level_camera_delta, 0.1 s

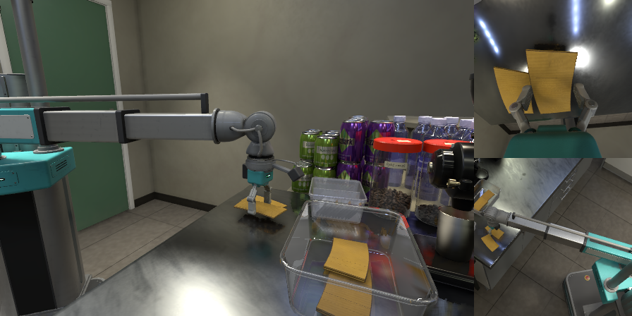R 53 252 564, 0 100 0, -58 0 -82, 62. Camera 276, 0 22 97, 100 1 0

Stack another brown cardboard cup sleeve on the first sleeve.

R509500546501511500490
